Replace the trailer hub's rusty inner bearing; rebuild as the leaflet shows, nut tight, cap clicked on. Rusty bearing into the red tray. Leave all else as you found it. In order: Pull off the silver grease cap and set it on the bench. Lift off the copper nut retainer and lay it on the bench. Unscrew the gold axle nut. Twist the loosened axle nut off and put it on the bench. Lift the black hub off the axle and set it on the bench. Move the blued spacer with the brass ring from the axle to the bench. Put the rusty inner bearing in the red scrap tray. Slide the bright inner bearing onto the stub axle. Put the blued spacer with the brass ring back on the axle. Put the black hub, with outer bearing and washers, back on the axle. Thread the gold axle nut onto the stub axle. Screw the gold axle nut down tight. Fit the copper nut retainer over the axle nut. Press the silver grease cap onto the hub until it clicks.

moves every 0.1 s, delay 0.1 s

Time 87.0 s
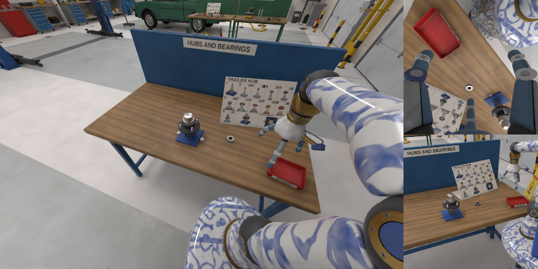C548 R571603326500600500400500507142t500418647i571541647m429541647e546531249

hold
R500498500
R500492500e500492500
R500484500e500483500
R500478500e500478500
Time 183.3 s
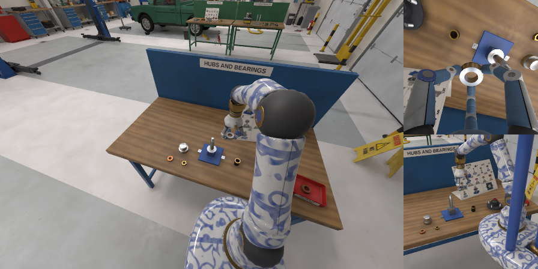C548 R540639374501600500412501548041t500472645i525515645m476515645e537541300

R455500504
R466505503
R480510502
R491511501
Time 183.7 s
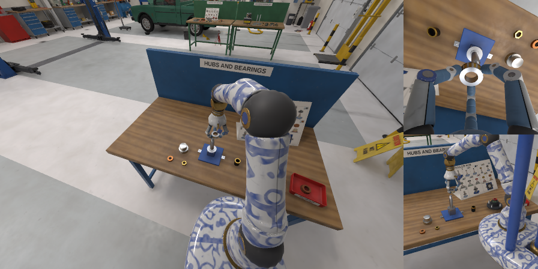C548 R518638376501600500412501548041t500472645i525515645m476515645e531543302

R497508500
R500504500
hold
R500500500
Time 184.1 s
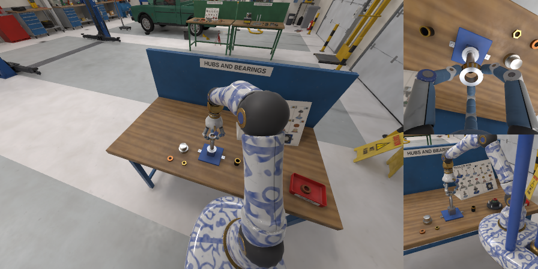C548 R516642376500600500412500548041t500472645i525515645m476515645e530544304

hold
hold
R501506500
R501513499
R501516499t500537478m544473462
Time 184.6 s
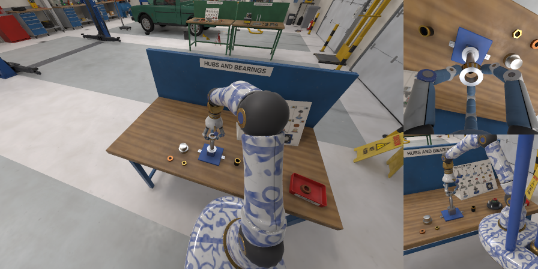C548 R516642376500600500412500548041t500472645i525515645m476515645e530544304

R500516500
R500514500
R500514500
R500518499
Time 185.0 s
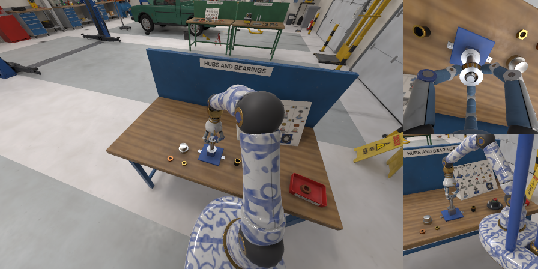C548 R516650376500600500412500548041t500472645i525515645m476515645e530546307

R499524500
R499528500
R500529499
R500524499
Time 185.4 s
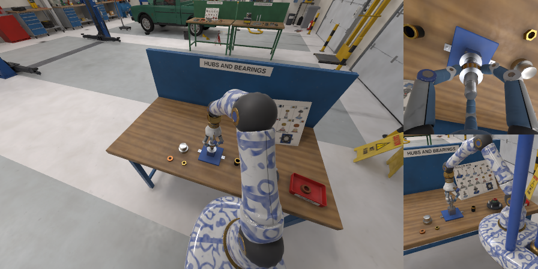C548 R516660376500600500412500548041t500472645i525515645m476515645e529550311

R500518499
R499510500
R499505500
hold
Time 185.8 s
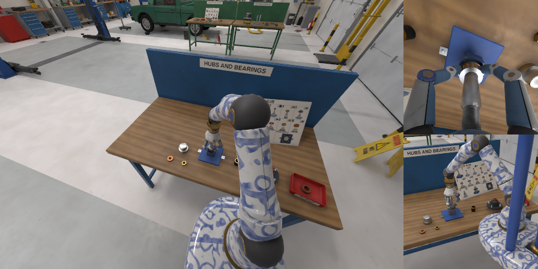C548 R516668376500600500412500548041t500472645i525515645m476515645e528553315

hold
R500500500500499500500t500529485i463479475m536478474
Rt500510496i486492494m514491494
R500500500500499500500t500499500i500500501m500500501
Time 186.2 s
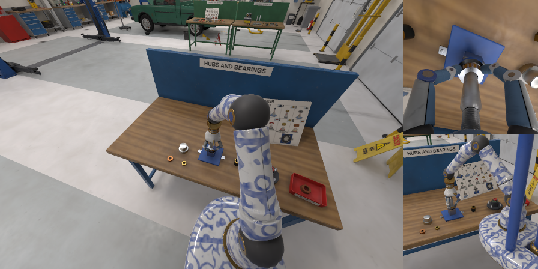C548 R516669376500600500412500548041t500472645i525515645m476515645e528553315

R500500499500499500500t500499500i501500500m499501500
R500500499500498500500t500499500i501501500m499501500
R500499500t500499500i501501500m499501500
R500491500t500495500i504502500m496503500
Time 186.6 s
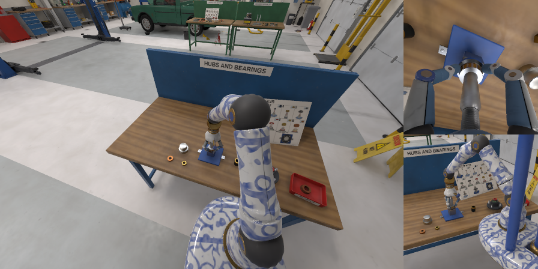C548 R516668376500600500411500546046t500469645i527516646m473516646e529553315

R500480500t500493500i506503500m495503500
R500468500t500494501
R500460500t500497501e500486482
R500455500i501500501m499501501e500485481
